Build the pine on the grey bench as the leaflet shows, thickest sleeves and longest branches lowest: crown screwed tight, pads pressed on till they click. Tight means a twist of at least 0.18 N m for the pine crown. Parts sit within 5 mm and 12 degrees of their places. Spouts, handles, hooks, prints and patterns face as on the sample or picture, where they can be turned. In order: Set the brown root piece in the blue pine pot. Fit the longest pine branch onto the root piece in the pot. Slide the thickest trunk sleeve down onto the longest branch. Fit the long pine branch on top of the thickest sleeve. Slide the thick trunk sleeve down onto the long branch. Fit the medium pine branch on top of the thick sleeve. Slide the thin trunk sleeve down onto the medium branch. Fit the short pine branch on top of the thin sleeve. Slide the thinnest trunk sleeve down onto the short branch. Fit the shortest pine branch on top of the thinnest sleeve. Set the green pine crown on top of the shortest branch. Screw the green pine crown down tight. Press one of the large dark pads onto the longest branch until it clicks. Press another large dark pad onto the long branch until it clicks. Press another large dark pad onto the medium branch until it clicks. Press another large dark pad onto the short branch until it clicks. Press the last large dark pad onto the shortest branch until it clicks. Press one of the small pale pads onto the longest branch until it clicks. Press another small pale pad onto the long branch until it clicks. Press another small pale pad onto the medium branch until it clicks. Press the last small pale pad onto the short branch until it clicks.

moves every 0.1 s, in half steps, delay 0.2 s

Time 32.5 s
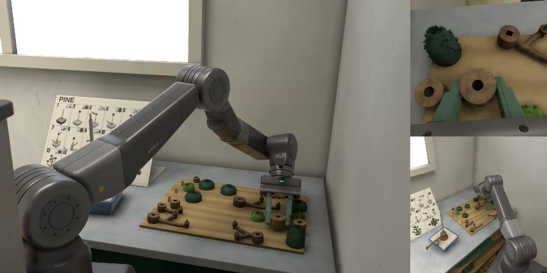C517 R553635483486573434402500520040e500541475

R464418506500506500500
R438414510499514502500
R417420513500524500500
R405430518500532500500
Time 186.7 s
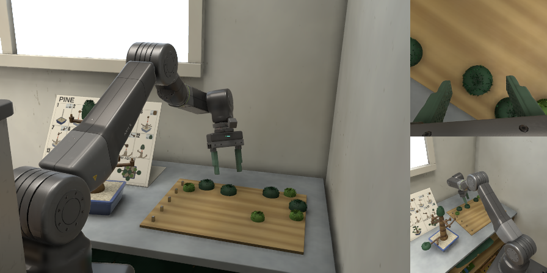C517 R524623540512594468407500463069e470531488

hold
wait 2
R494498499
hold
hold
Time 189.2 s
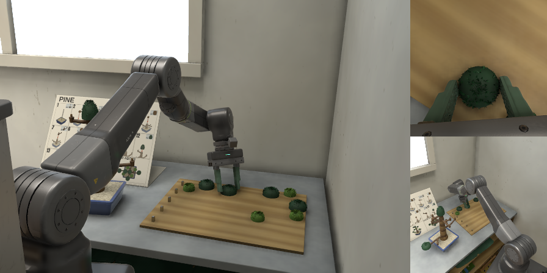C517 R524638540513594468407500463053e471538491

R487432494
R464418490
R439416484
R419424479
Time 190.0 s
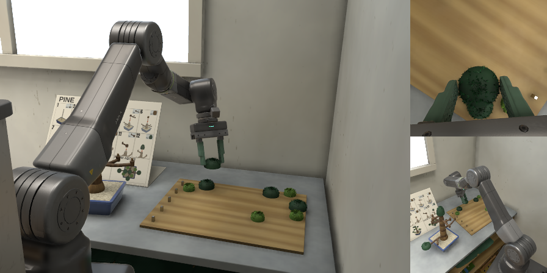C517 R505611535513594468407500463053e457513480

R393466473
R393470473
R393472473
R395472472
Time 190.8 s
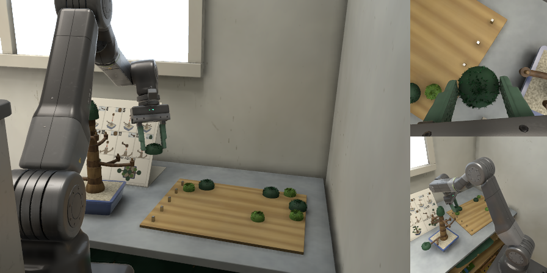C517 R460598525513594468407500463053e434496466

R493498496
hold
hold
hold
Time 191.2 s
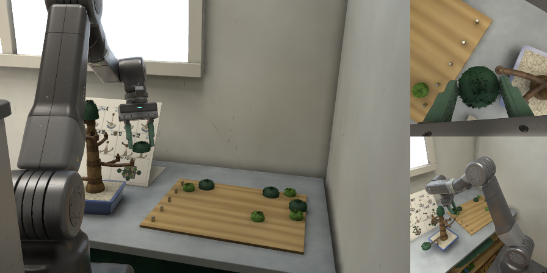C517 R456597524513594468407500463053e433495465

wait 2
R502500497
hold
R501498498
hold
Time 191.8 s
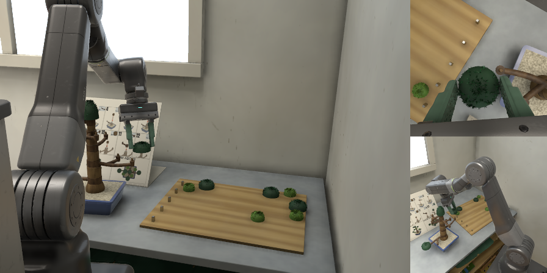C517 R457598524513594468407500463053e433495465

hold
R493500489
R483502478
R476504467
R472508462
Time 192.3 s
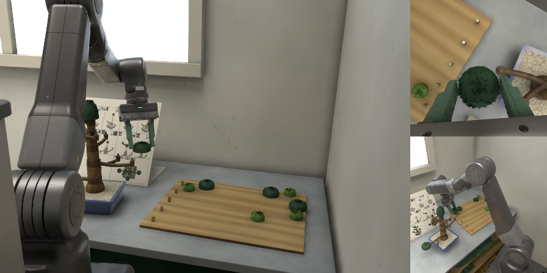C517 R456598523513594468407500463053e433494463

R477512472
R489516487
R498518496
R499514497
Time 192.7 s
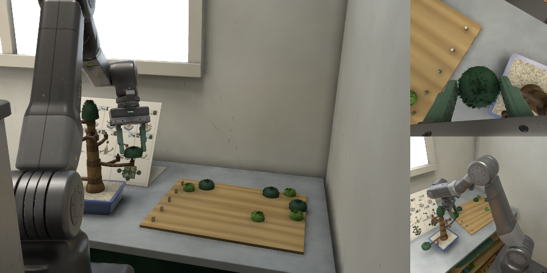C517 R450600517513594468407500463053e431492461

R501506498
R501502498
hold
hold
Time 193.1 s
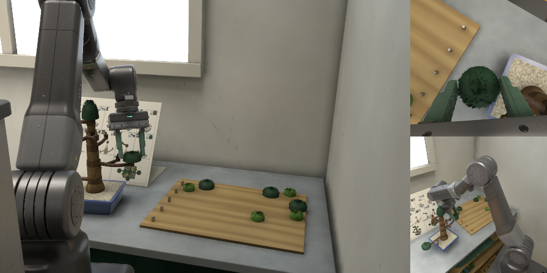C517 R450603517513594468407500463053e430493462

R501506498
R501514498
R499518497
R499524497
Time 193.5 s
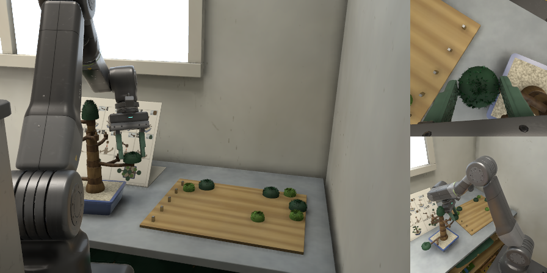C517 R450603517513594468407500463053e430493462

hold
hold
R502508497
R502496497
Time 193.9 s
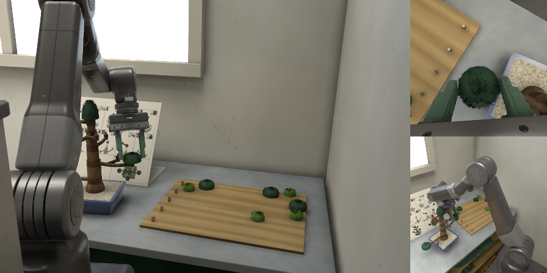C517 R450604517513594468407500463053e430494463

R502494497
hold
hold
R501496498500500500510
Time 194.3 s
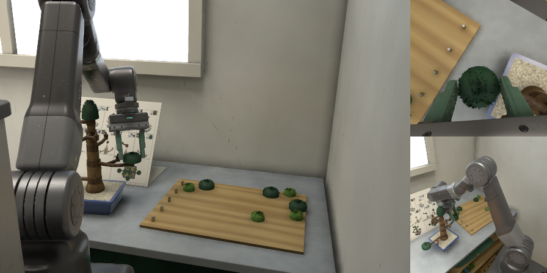C517 R450604517513594468407500463053e430493462

R501498498
hold
hold
hold
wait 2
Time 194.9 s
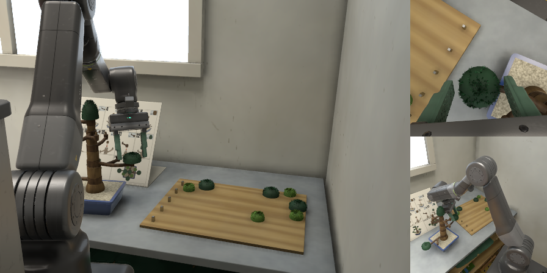C517 R450603517513594468407500463063e430493462

hold
R497486505
R494472513
R498460527
R508456537500500500505
R532464552500496500500
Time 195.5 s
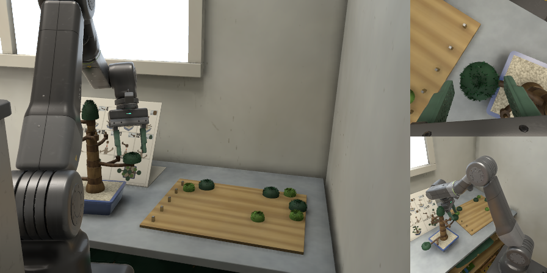C517 R450598520513594468407500463063e430493462

R555478559500492500500
R576500560500482500500
R586518554500472500500
R590536545502468501500
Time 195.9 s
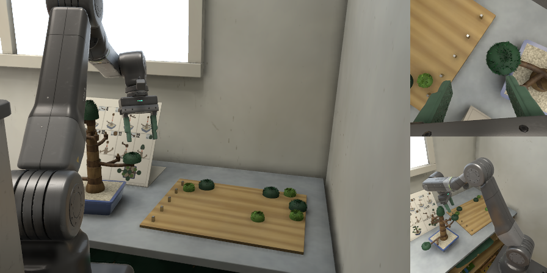C517 R461594532515594468410500457068e435499469

R591548536503468499500
R589556530501466498500
R586560528501466498500
R585564525501466498500
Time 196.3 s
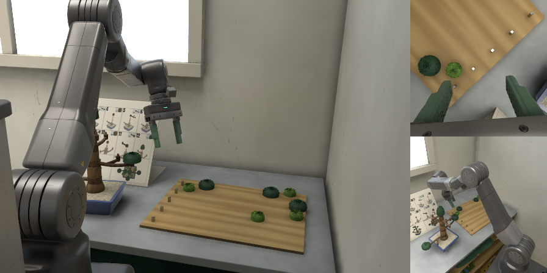C517 R480603541522594473423499436068e442507478

R585562525503466499500
R581560525502470501500
R573556523500474500500
R554542519501482498500
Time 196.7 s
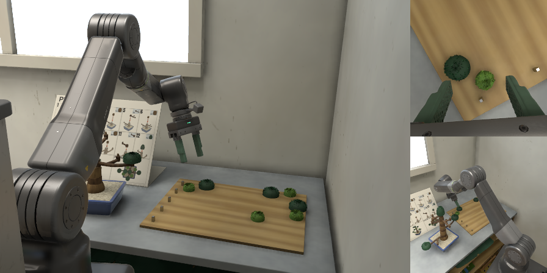C517 R498617547527594479440499420068e451517484

R535524512
R514510504
hold
hold
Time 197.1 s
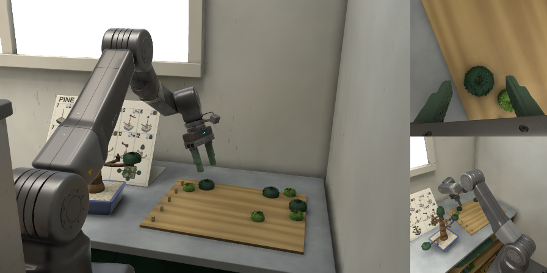C517 R507624550529594481446500416068e456523488

R499498497
R499500497
R499512497
R497528498
R497548498
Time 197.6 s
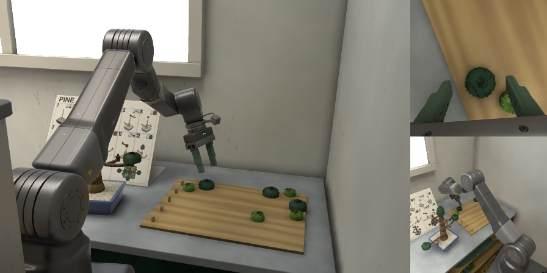C517 R507625550529594482446500416068e456524488

R498560499
R499554497
R499536497
R499516497
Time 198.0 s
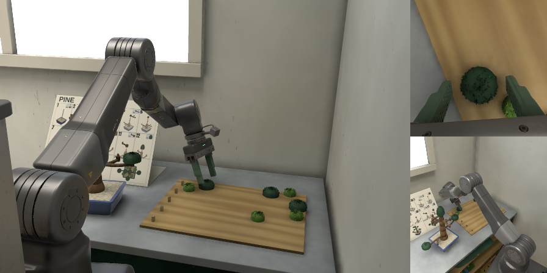C517 R507636550529594481446500416068e457530491

R498504499
hold
R498498499500498500477
hold
hold
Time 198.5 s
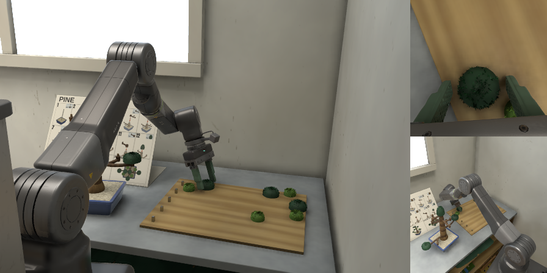C517 R506639550529594482446500416068e457531492

hold
hold
hold
hold
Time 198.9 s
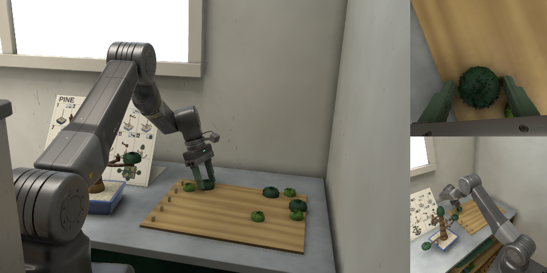C517 R506639550529594482447500415052e457531492

hold
R499484497500500500490
R499468497
R497446498
R488430497
R468416495
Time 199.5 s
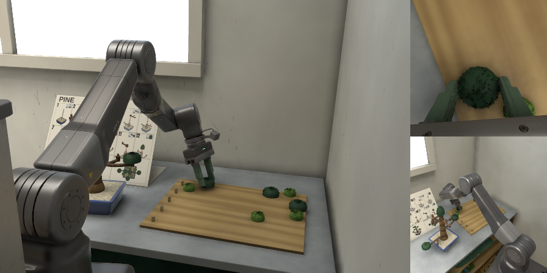C517 R507634550529594482447500415051e456527490

R446410493
R428414492
R416424492
R409432492
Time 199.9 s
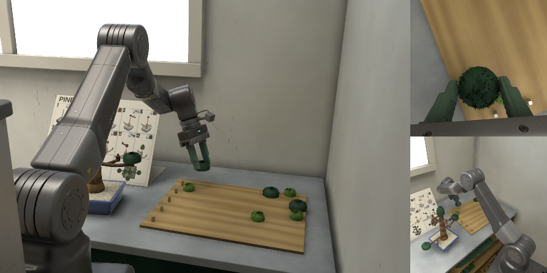C517 R498616549529594482447500415051e449515484

R405438492
R402444492
R399450493
R397456496
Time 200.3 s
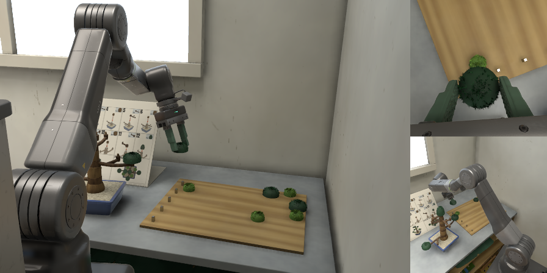C517 R479602548529594482447500415051e438506477

R397458501
R397460508
R397462515
R399468524
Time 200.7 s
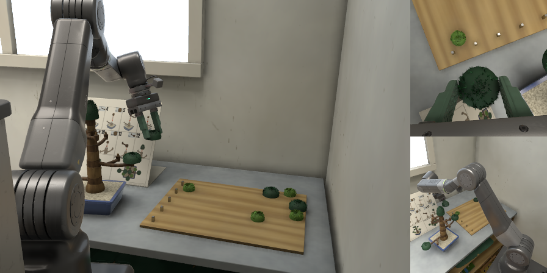C517 R457593548529594482447500415051e428503474

R409474527
R433480523
R458488515
R480494506
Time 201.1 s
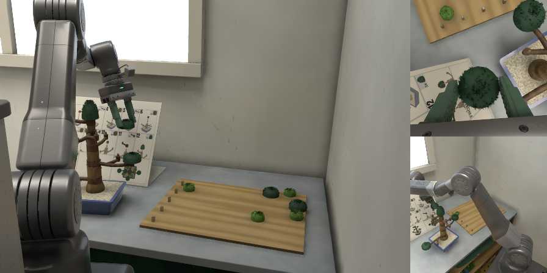C517 R436587553530594481447500415051e419506476

hold
hold
hold
hold
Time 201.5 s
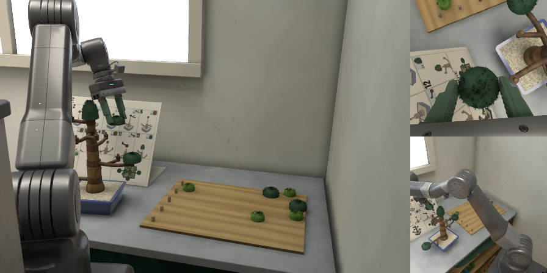C517 R432586555529594482447500415051e418507476

R495498485
R486500468
R476502451
R470506442
R477512456
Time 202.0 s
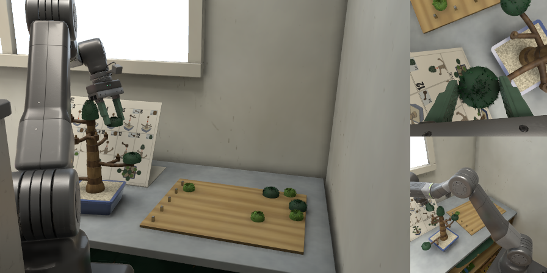C517 R429586549529594482447500415051e416503472

R489516475
R496518491
R500516496
R501508498
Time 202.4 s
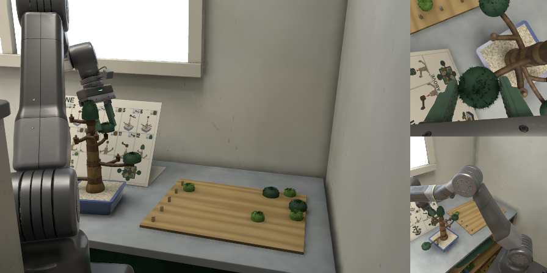C517 R426590543529594482447500415051e415500468

hold
hold
R501508498
R501516498
R502518497
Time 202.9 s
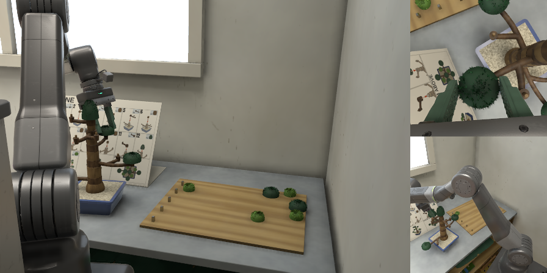C517 R426591543529594482447500415051e415501469

R502522497
hold
hold
R502508497
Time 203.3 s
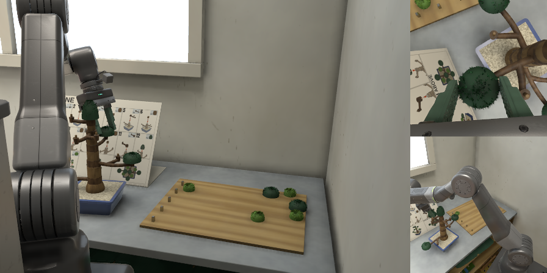C517 R426592543529594482447500415051e415501469

R502496497
R502492497
hold
hold
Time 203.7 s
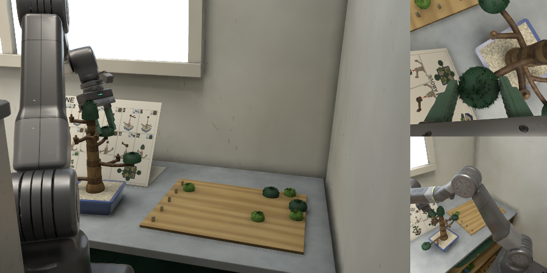C517 R426592543529594481447500415051e415501469

R501494498500500500512
R501496498
hold
hold
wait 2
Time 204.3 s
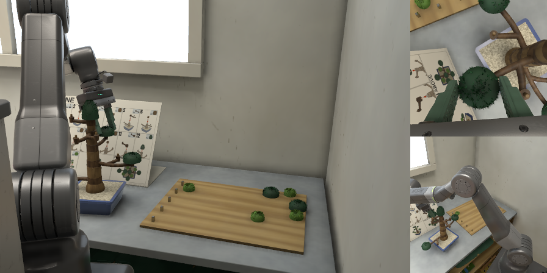C517 R426591543529594482447500415063e415501469

hold
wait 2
R499486497
R501468498
R507448500
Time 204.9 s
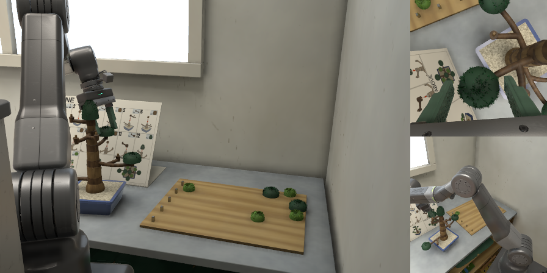C517 R426591543529594481447500415063e415500469

R519440500500500500505
R545442499
R573452499
R594470503498498496500
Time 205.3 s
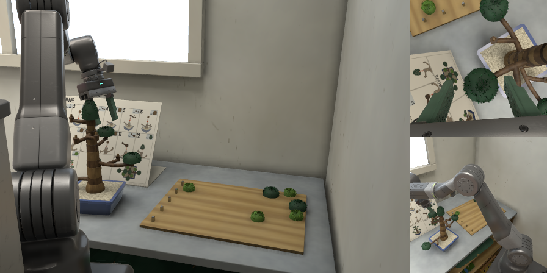C517 R428580543529594482447500415063e418497466

R605488505497496493500
R607510504497496493500
R606526498497494493500
R603534496496494491500
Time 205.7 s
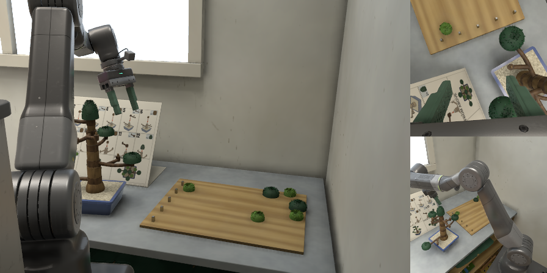C517 R448575544532593481449500414068e426497467

R601538495496494491500
R602542494495494492500
R600542493497494493500
R600542493498494492500
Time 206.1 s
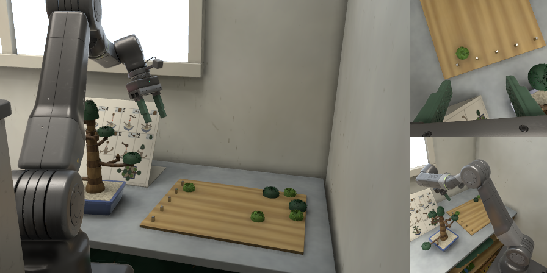C517 R471583544538590479452500412068e435500471

R598540492498494492500
R598542492496494491500
R598542492496494491500
R598544492498494492500
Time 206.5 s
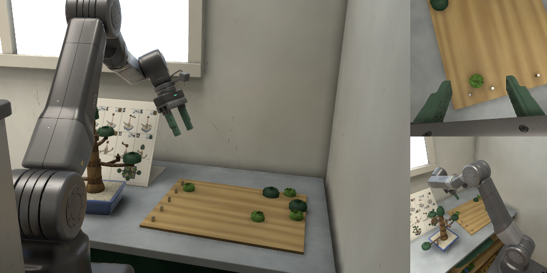C517 R493593542543588478456500410068e444505475

R598542492498494492500
R598542492498494492500
R597544493498496492500
R598544492498494492500
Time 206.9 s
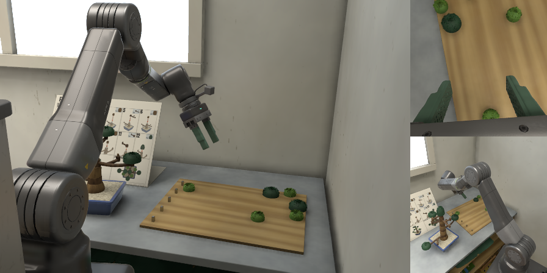C517 R514602541549584478460500408068e454512479

R598542492498494492500
R597542491498494492500
R596542492498496492500
R591542492499496495500
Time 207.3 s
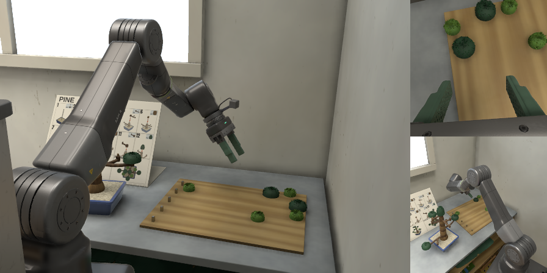C517 R536612539554581478463500407068e466521483

R583538494
R561526495
R540516496
R518504497
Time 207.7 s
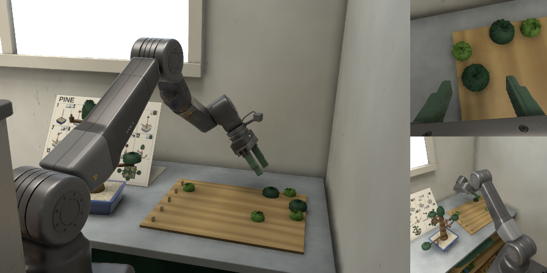C517 R555621538557579479465500406068e476531485

hold
hold
R497498498
R497500498
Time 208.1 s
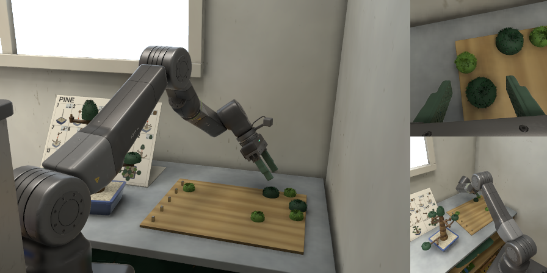C517 R559623538557579479465500406068e478532485

R499512497
R502526497
R505548496
R502562497
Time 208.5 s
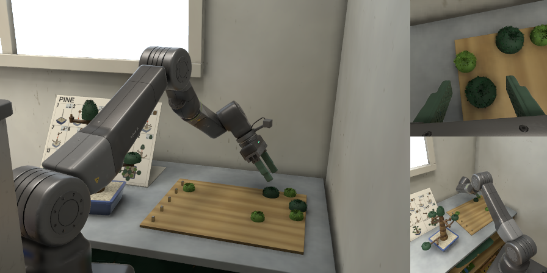C517 R559626537557579479465500406068e478534486

R499556497
R498536499
R498514496
R498504496
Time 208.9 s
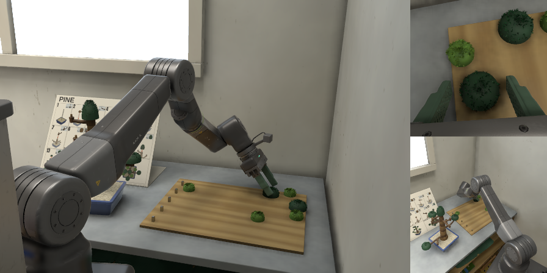C517 R560637537557579479465500406068e480541488

R498498499
R498498499500500500477
hold
hold
